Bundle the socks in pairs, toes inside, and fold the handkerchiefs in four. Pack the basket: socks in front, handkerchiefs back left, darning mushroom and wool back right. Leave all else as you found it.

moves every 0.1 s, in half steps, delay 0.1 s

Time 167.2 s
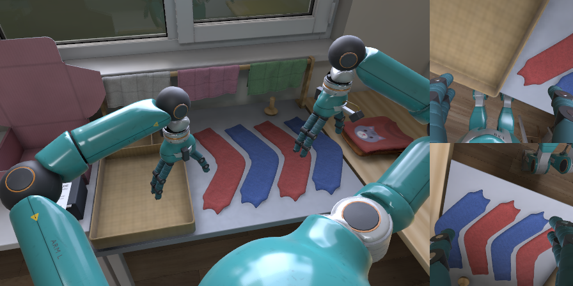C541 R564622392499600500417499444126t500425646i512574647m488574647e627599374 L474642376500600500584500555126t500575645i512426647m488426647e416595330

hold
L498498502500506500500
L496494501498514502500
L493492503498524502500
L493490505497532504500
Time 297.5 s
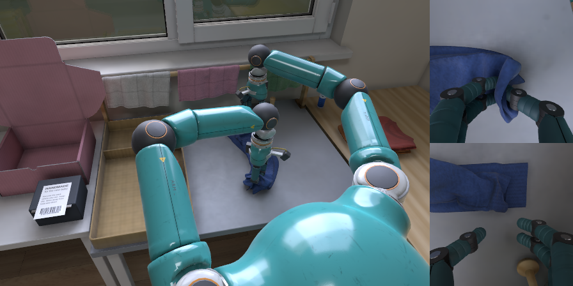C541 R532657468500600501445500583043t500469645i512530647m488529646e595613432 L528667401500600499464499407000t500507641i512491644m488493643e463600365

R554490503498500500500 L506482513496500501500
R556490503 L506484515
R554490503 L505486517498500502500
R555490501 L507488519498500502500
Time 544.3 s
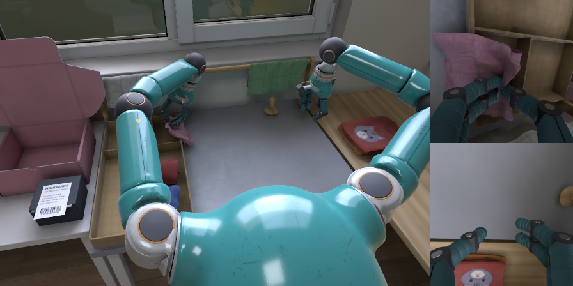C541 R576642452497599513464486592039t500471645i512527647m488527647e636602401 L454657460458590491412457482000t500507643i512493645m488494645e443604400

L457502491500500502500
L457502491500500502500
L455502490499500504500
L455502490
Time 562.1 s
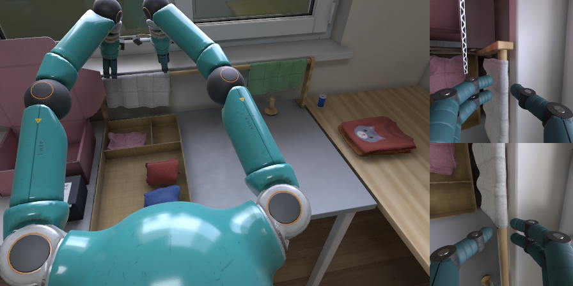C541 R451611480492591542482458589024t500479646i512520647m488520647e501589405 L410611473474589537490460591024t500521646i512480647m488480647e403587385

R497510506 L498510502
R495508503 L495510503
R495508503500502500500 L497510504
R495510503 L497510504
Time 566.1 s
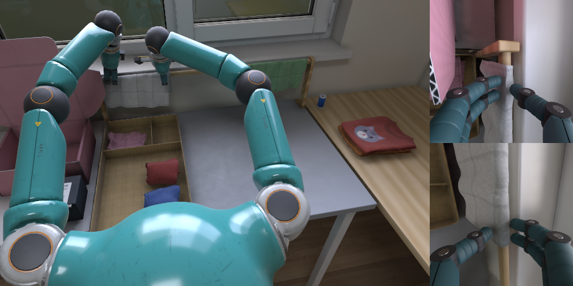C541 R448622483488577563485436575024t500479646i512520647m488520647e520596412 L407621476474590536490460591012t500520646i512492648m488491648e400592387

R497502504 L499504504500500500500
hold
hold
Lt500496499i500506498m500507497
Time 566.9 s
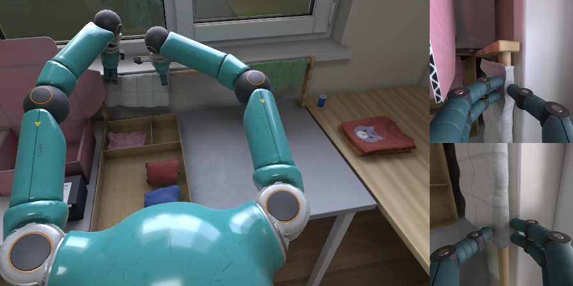C541 R448622483488577563485436575024t500479646i512520647m488520647e519596412 L407621476474590536490460591006t500517645i512495647m488493647e400591387

hold
hold
hold
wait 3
R500504502506500503500
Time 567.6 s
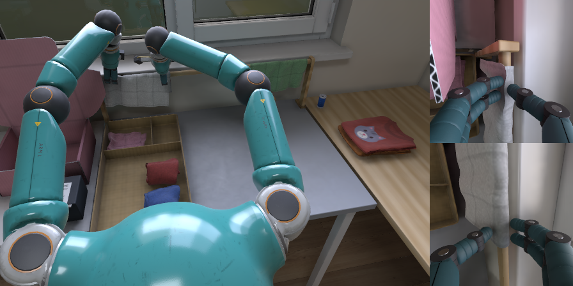C541 R448622483488577563485436575024t500479646i512520647m488520647e519596412 L407621476474590536490460591006t500517645i512495647m488493647e400591387

R499506504510500504500
R499506506508500501500
R499504506
hold
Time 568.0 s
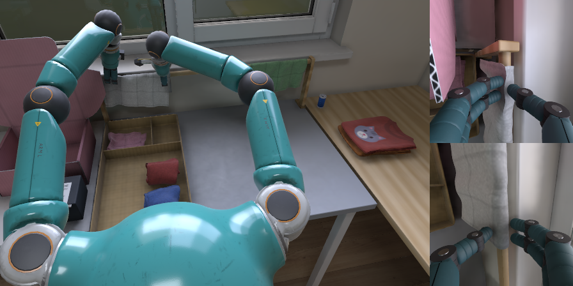C541 R448622484487573567486432572024t500479646i512520647m488520647e521596413 L407621476474590536490460591006t500517645i512495647m488493647e400591387

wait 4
R497502504
hold
R499502504
hold
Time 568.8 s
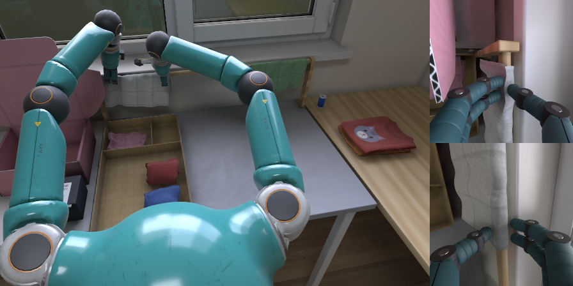C541 R448623484487573567486432572024t500479646i512520647m488520647e521597413 L407621476474590536490460591006t500517645i512495647m488493647e400591387

R499502504
hold
hold
hold
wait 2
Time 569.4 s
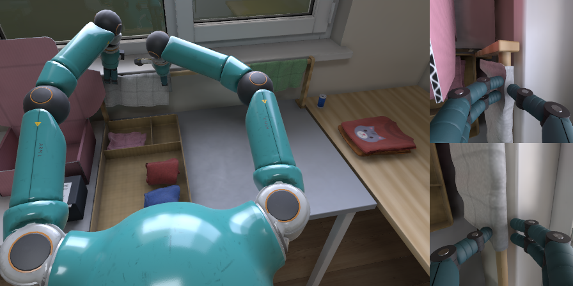C541 R448623485487573567486432572024t500479646i512520647m488520647e521597413 L407621476474590536490460591006t500517645i512495647m488493647e400591387

hold
R499500504
R499500506
R499502506
R499502506
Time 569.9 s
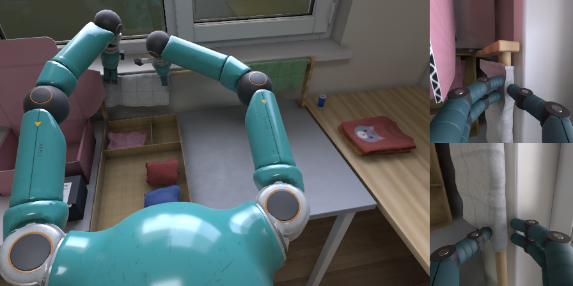C541 R448623485487573567486432572025t500478646i512520647m488520647e521597413 L407621476474590536490460591006t500517645i512495647m488493647e400591387

R499502506
Rt500502499
R500502502 L500502502
Rt500503499
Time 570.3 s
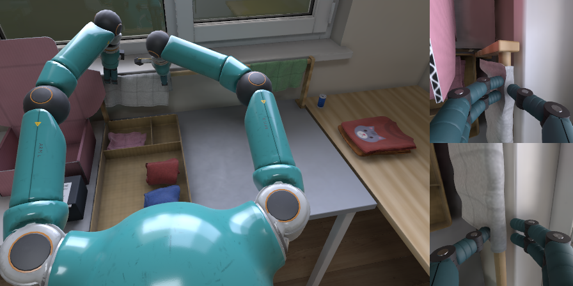C541 R448623486487573567486432572026t500477646i512520647m488520647e520597413 L407621476474590536490460591005t500516645i512495647m488493647e400591387

Rt500503499
R500500502t500503499
Rt500504499
hold
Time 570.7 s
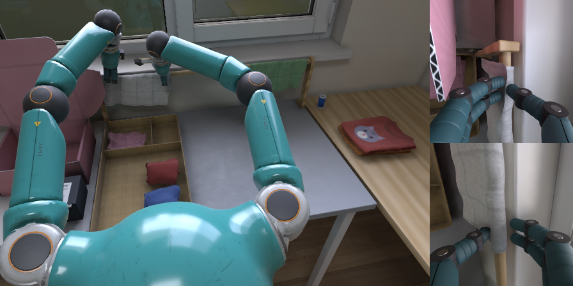C541 R448623486487573567486432572026t500478646i512520647m488520647e520597413 L407621475475590536490460591002t500515644i512497646m488494646e400591387

hold
Lt500497499i500504498m500506498
Rt500504499
R500498500t500505499
R500494500 Li500503499m500505498
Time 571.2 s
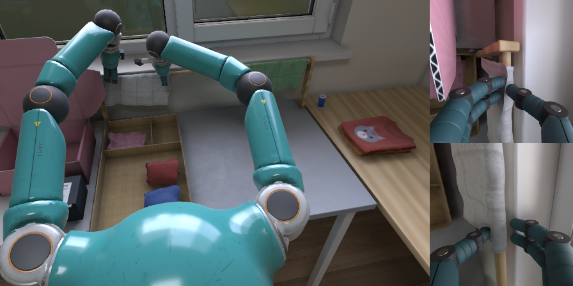C541 R448623486487573567486432572025t500478646i512520647m488520647e520597413 L408621475475590536490460591001t500514644i512497646m488495647e400591387

R500492498 Lt500498500
R500492500
R500492500t500506498
R500492500t500507498 Lt500497499i500504499
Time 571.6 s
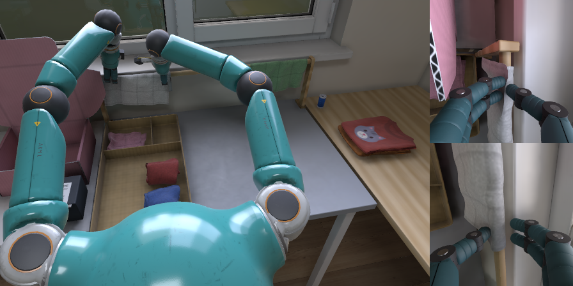C541 R448622485487573567486432572026t500477646i512520647m488520647e521596413 L408620475475590536490460591001t500514644i512497646m488495647e400591387

R500492500 Lt500498499
R500494502t500508498
R499496504t500507498
R499498504
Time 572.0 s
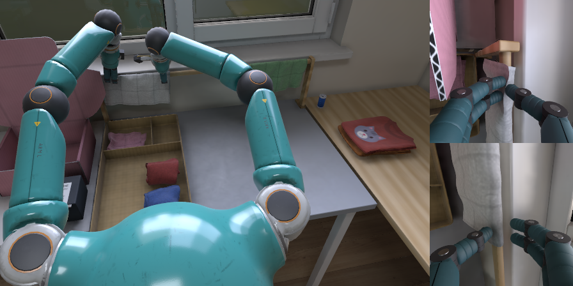C541 R448620484487573567486432572024t500479646i512520647m488520647e521596412 L408620475475590536490460591000t500514644i512498646m488495646e400591387

R499498504
R501498504
hold
R499502504t500502499
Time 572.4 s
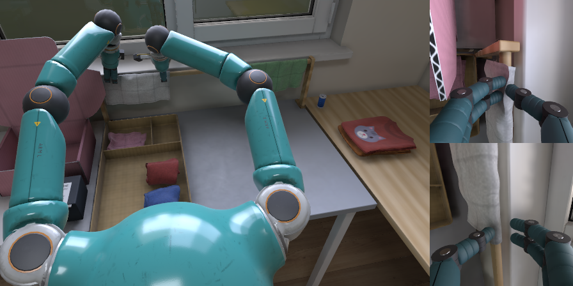C541 R448619484487573567486432572021t500482644i512520647m488520647e520595412 L408620475475590536490460591000t500514644i512498646m488495646e400591387

Rt500501500
Rt500499500
hold
hold
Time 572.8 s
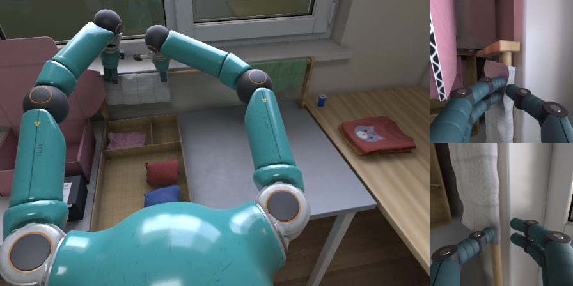C541 R448618484487573567486432572021t500482644i512520647m488520647e520595412 L408620475475590536490460591000t500514644i512498646m488495646e400591387

Rt500498501
hold
Rt500497501
Rt500497501
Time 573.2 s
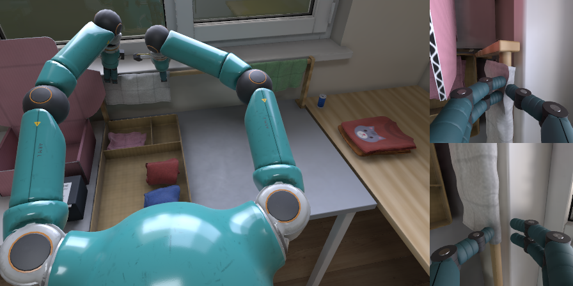C541 R448619484487573567486432572022t500481645i512520647m488520647e520595412 L408620475475590536490460591000t500514644i512498646m488495646e400591387

hold
Rt500498501
hold
hold
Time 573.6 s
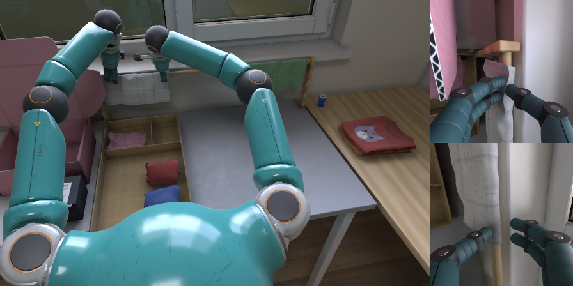C541 R448619484487573567486432572025t500478646i512520647m488520647e520595412 L408620475474590536490460591000t500514644i512498646m488495646e400591387

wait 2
R500502500t500501500
R501502496
R503502496494500499500
R500504498490500498500
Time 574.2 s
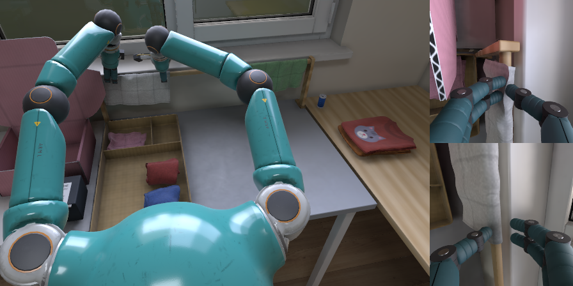C541 R448619484487573567486432572025t500479646i512520647m488520647e521595412 L408620475475590536490460591000t500514644i512498646m488495646e400591387

R498504500486500498500
R500506502485500495500
R501508504483500495500
R501508504482500497500
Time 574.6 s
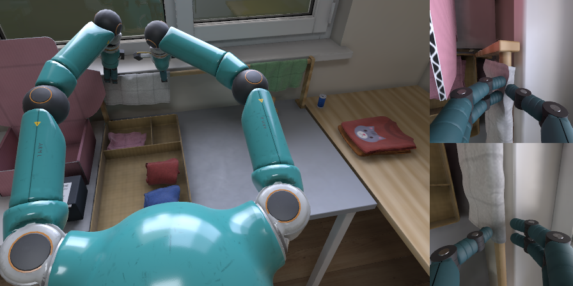C541 R448620483488580559484439578024t500479646i512520647m488520647e517595412 L408620475474590536490460591000t500514644i512498646m488495646e400591387

R499506506484500497500
R499508506484500497500
R499508506486500498500
R501506506488502496500
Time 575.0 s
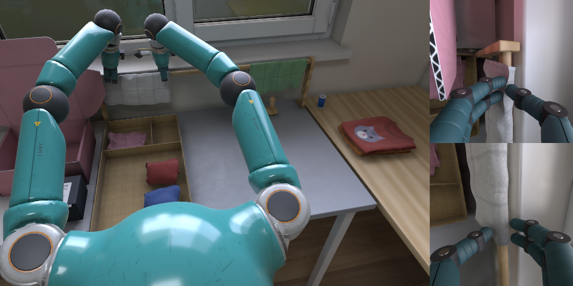C541 R448621484490587549483450585024t500479646i512520647m488520647e508595410 L408620475474590536490460591000t500514644i512498646m488495646e400591387

hold
hold
hold
Rt500503500i500497500m500497500
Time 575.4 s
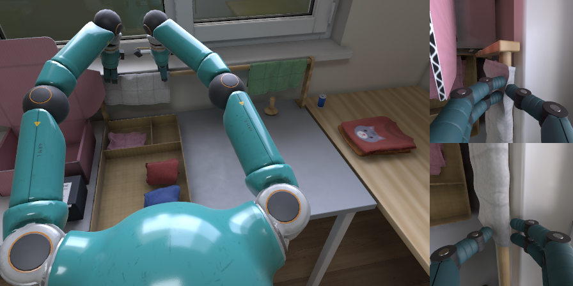C541 R448622484492589544483455588024t500479646i512520647m488520647e503595408 L408620475475590536490460591000t500514644i512498646m488495646e400591387

Rt500504498i500498499m500497499
Rt500502500i500498500m500497500
Rt500503499i500498500
Rt500502501m500498501
Rt500502500m500498500
Rt500505499i500496499m500495499
Rt500507498i500494499m500494498
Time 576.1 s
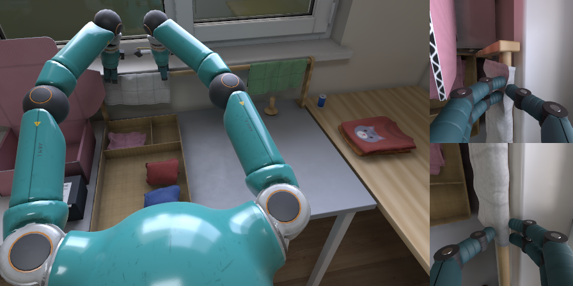C541 R449622484492589545483455587017t500483645i512517647m488517647e503595408 L408620475474590536490460591000t500514644i512498646m488495646e400591387

hold
Rm500494498
Ri500494498m500493498
hold
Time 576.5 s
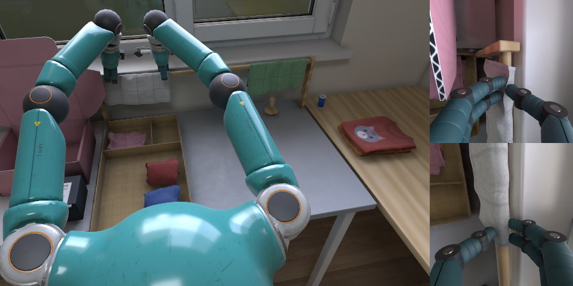C541 R449622484492589545483455587015t500484645i512517647m488517647e503595408 L408620475474590536490460591000t500514644i512498646m488495646e400591387

hold
hold
hold
hold
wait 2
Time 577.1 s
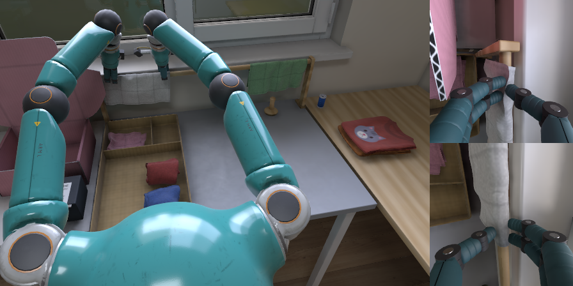C541 R449622484492589545483455587015t500484645i512516647m488516647e503595408 L408620475475590536490460591000t500514644i512498646m488495646e400591387

R500502502 L499502504
R500502500t500510496i500492497m500491497
R500500500t500513494i500490496m500489496 L500500502
R500500500t500508497i500493498m500493498 L500498502
R500500500t500503499i500497500m500496499 L500498502t500498500m500505499
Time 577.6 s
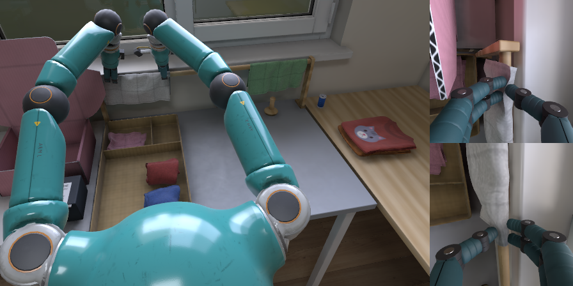C541 R449621484492589545483455587010t500487644i512514646m488514646e503595408 L408620475474590536490460591000t500514644i512499646m488496646e400591387

R500500500i500498500 L502498502t500497499i500503498m500505498
Rt500501500m500496499 L502496500t500496499i500504498m500506498
R500500500t500502499i500497499 Lt500495498i500505498
R500498500t500504499i500496499m500495499 L500498500t500495498m500506498
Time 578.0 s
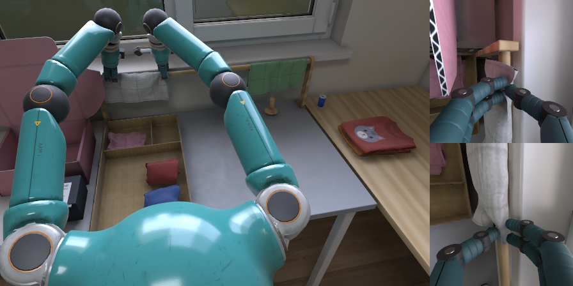C541 R449621484492589545483455587009t500488644i512514646m488514646e503595408 L408619475475590536490460591000t500513644i512500645m488499645e400591387

R500498498 L500498500t500494498i500506498
R498498498t500505498i500496498m500495498 L500498500t500493497i500506497m500506497
Rt500505498i500495498m500494498 Lt500492497i500507497m500506497
Rt500505498i500495498m500493498 Lt500491496i500508496m500507496
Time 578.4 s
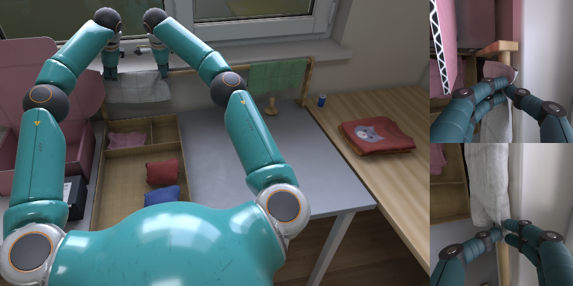C541 R449620484492589545483455587003t500491643i512511645m488511645e503595408 L408619475475590536490460591000t500512644i512500645m488500645e400590387

Rt500505498i500495499 Lm500507497
Rt500505498i500495499m500494498
Rt500506498i500494498m500493498
Ri500494498
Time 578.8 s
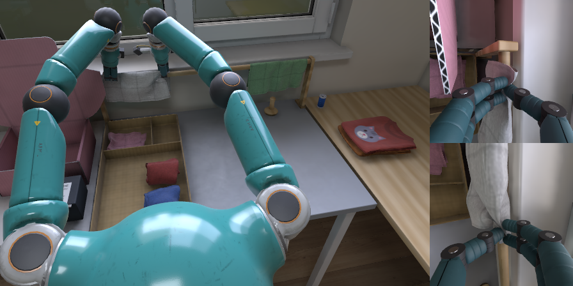C541 R449620484492589545483454587000t500495642i512509645m488509645e503594408 L408619475474590536490460591000t500512644i512501645m488501645e400590387

Ri500494498m500493498
Rt500505498i500493498
hold
Rm500492497
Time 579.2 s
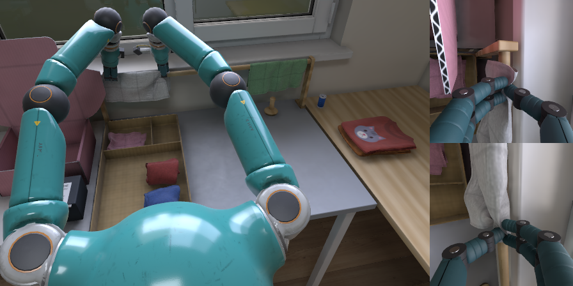C541 R449620484492589545483454587000t500496642i512508645m488508645e503594408 L408619475474590536490460591000t500512644i512501645m488501645e400590387

hold
hold
Rt500506498
hold
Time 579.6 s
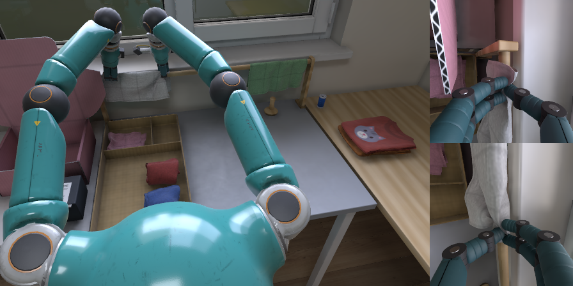C541 R449620483492589545483454587000t500496642i512508645m488508645e503594408 L408619475474590536490460591000t500512644i512501645m488501645e400590387

Ri500493497
hold
Ri500492497
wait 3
R500502500
hold
R500500500t500506497m500492497
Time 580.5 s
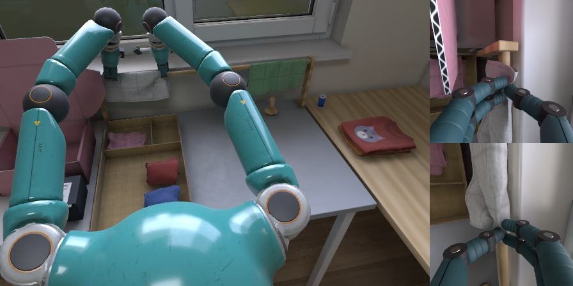C541 R449620483492589545483454587000t500496643i512508645m488508646e503594408 L408619475474590536490460591000t500512644i512501645m488501645e400590387

hold
R500498498
Rm500492497
R500498498
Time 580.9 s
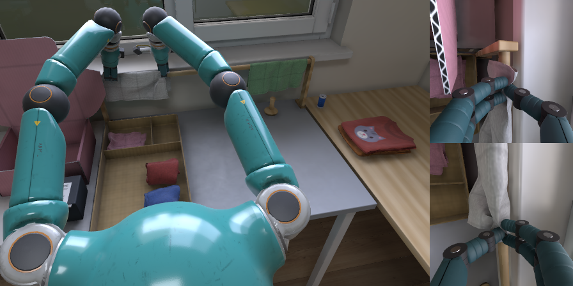C541 R449619483492589545483455587000t500496643i512508645m488508646e503594408 L408619475475590536490460591000t500512644i512501645m488501645e400590387

R500498500
hold
hold
hold
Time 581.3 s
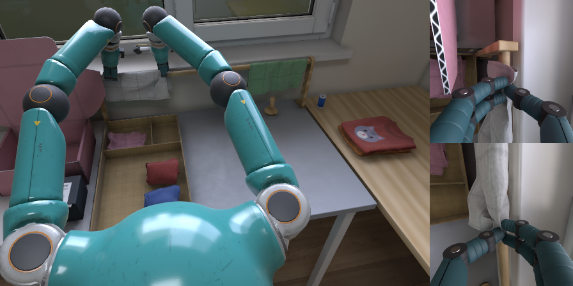C541 R449619483492589545483455587000t500496643i512507645m488508646e503594408 L408619475475590536490460591000t500512644i512501645m488501645e400590387

hold
hold
R500500498
hold
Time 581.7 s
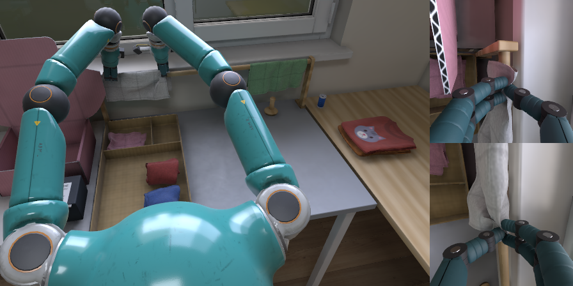C541 R449619483492589545483455587000t500496643i512507645m488508646e503594408 L408619475475590536490460591000t500512644i512501645m488501645e400590387

hold
hold
R504490501502500502500 L502490498502500498500
R506478499504500503500 L507478497506500499500
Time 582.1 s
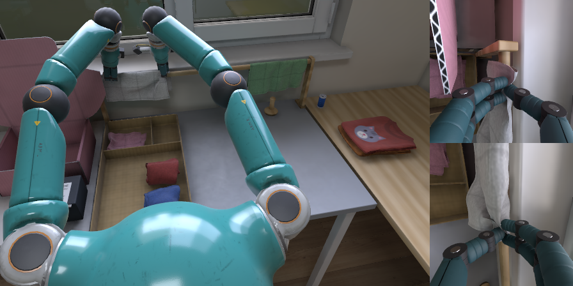C541 R449619483492589545483455587000t500496643i512507645m488508646e504594408 L408619475475590536490460591000t500512644i512501645m488501645e400590387

R510468500506500501500 L509468495509502497500
R510464500508498501500 L509464495509502497500
R511464498510500502500 L509462495511502498500
R512464498510500502500 L511464496511502498500
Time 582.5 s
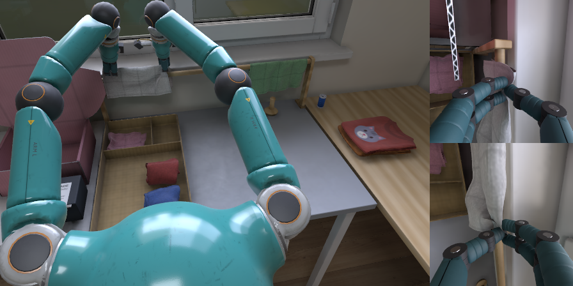C541 R451613483490587548483451585000t500496643i512507645m488508646e507591408 L409613474476588541490455589000t500512644i512501645m488501645e398587385

R515464496510500502500 L511464494511502496500
R515464494510500502500e533478495 L513462494513502496500
R515466494510500502500 L515462494515502496500
R515466494512500502500 L513464494515502496500
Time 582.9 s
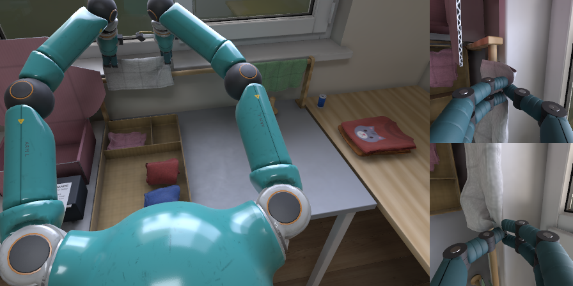C541 R454605482489583555484444581000t500496643i512507645m488508646e513588408 L412605473479584549490448585000t500512644i512501645m488501645e395584382

R515468494510500502500 L513466494515500494500
R515466492510500502500 L513466492513500494500
R518466489510500502500 L514466488513502492500
R518468487508500503500 L516466487513502492500
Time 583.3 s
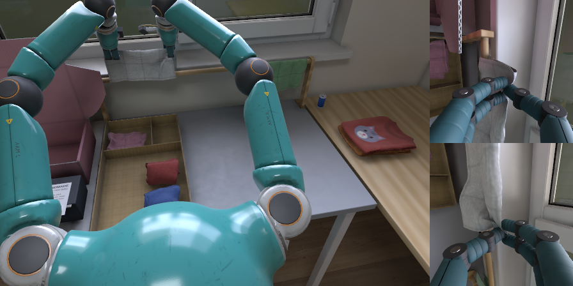C541 R457597481488578561485438577000t500496643i512507645m488508646e520584407 L415597472482579558489439579000t500512644i512501645m488501645e391581379

R517476483506500503500 L515472482512500492500
R516484478506500501500 L514480478509500493500
R517490472t500507497 L515490472
R516496466502500500500 L515496468502500500500
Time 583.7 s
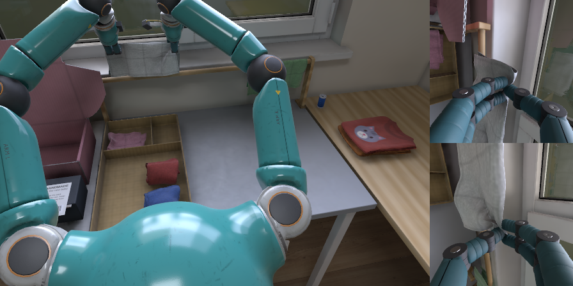C541 R461592477487574566486433573000t500496643i512507645m488507646e527583407 L419591468487575565486433573000t500512644i512501645m488501645e386579375

R516500464502500500500 L516500464502500500500
R516500466502500500500m500492497 L514500464502500500500
R514500464 L514500464502500500500e483506495
R514500464502500500500 L514500464
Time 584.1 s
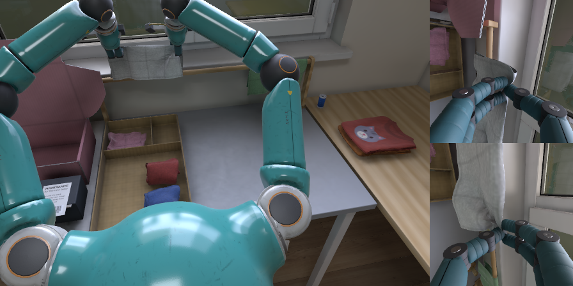C541 R464591470487573567486432571000t500496643i512507645m488508646e535582406 L422590461487573567486432572000t500512644i512501645m488501645e382578372

R513500472i500492497e526494492 L513502470500500500500
R510500479e519494493 L510500479
R504500488 L504500488500500500500
Rm500491496
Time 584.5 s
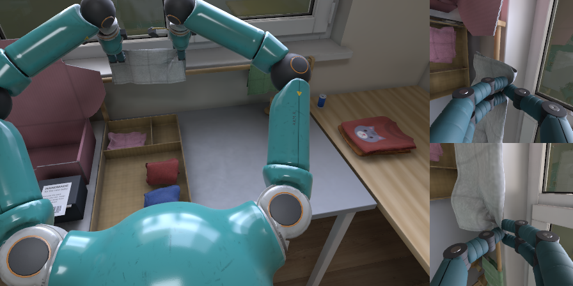C541 R467591463487572568486431571000t500496643i512507645m488507646e540581405 L425590454487572568486431571000t500512644i512501645m488501645e379578371

hold
hold
hold
hold
